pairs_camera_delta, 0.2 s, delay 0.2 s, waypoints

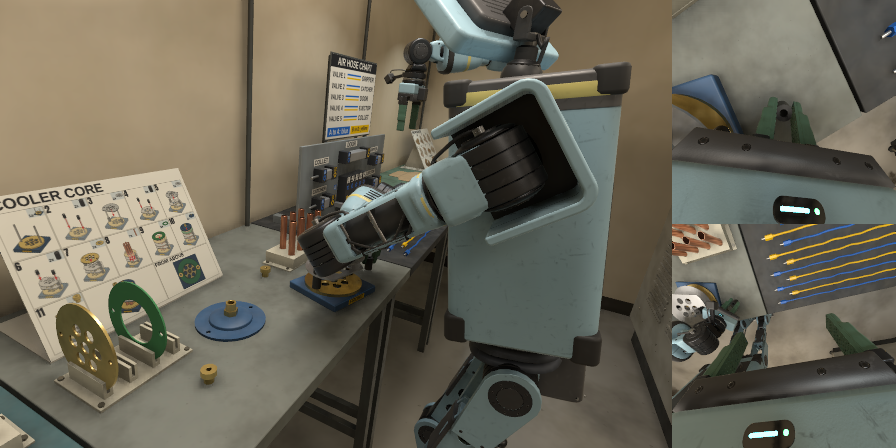R 217 -300 1207, -9 94 32, 46 -25 85, 110. L 94 99 1127, -18 77 61, 95 -2 31, 20. Base. Camera 493, 9 -94 -32

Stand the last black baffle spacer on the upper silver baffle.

R: position x=+0 y=-1 z=+0 rotation rx=+0.0 ry=-0.1 rz=+0.2 | L: position x=+5 y=-81 z=-31 rotation rx=-0.4 ry=+0.0 rz=+0.1 grip=-8 | base forward=+0 left=+0 turn_left=+0.0
